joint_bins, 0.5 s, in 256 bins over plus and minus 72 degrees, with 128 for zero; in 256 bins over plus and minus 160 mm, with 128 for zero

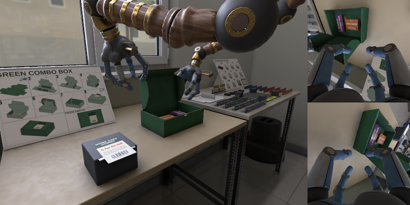R joints 41 51 -96 61 99 -62 -55, 680 -110 870, -12 62 -77, 46 73 51, 65, tips 0 -42 179, 42 0 179, 0 42 179, -42 0 179. L joints -13 14 32 98 23 -107 -54, 649 238 979, 16 -45 -88, -69 58 -43, 71, tips 0 45 179, 45 0 179, 0 -46 179, -45 0 179. Torso joints 579. Base. Camera 57 583 1067, 76 -59 -26, -62 -79 -1

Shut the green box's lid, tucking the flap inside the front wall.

122 136 116 134 109 137 115 84 128 128 128 128 128 128 128 128 128 128 128 128 110 119 111 157 93 140 149 91 128 128 128 128 128 128 128 128 128 128 128 128 128 128 128 128
